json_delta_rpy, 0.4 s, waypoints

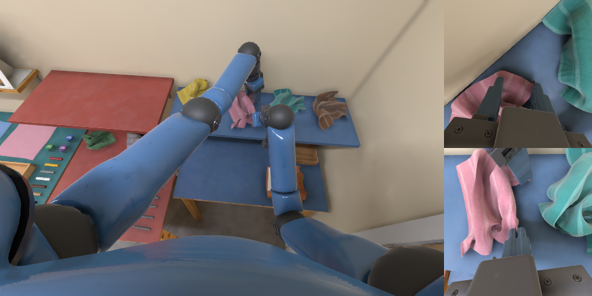R 603 -83 1163, 61 16 -78, 26 -97 0, 2. L 739 -63 1157, 17 -20 -97, -76 -64 0, 47. Base. Camera 98 7 1753, 51 6 -86, 11 -99 0

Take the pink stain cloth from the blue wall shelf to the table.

{"right": {"position": {"x": 0.2, "y": 0.2, "z": 0.1}, "rotation": {"roll": 0.0, "pitch": 0.0, "yaw": 0.1}, "grip": 0.00}, "left": {"position": {"x": 0.1, "y": -0.2, "z": -7.8}}, "base": {"forward": 0.2, "left": 0.0, "turn_left": 0.0}}
